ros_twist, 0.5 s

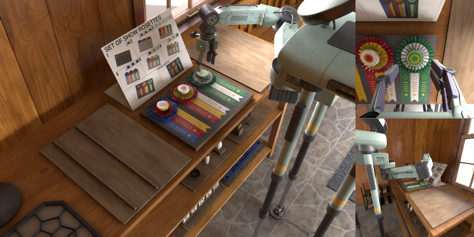R 613 -13 115, 0 0 -100, 0 -100 0, 75. Base. Camera -144 1063 1132, 45 -53 -72, -76 -65 0

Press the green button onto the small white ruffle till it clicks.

twist: {linear: {x: -0.102, y: 0.000, z: 0.075}, angular: {x: 0.00, y: 0.00, z: 0.00}}
gripper: {position: 0.075}
cmd_vel: {linear: {x: 0.000, y: 0.000}, angular: {z: 0.000}}
